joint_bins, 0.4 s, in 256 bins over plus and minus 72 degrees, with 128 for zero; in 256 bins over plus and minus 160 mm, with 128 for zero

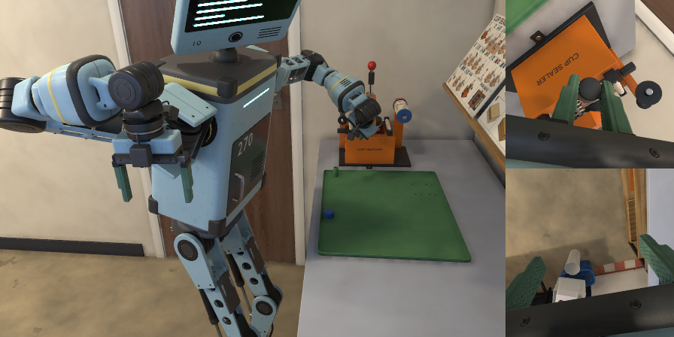R joints 71 138 -40 128 -54 98 -102, 126 -498 1234, 0 1 -100, 97 26 1, 110. L joints 81 84 -96 114 52 -106 93, 271 591 956, -28 66 -70, -77 29 57, 24. Torso joints 506. Base. Camera 617 -1095 1627, -40 81 -43, 91 41 -7

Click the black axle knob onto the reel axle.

128 128 128 128 128 128 128 255 126 134 130 136 130 124 158 31 128 128 128 128
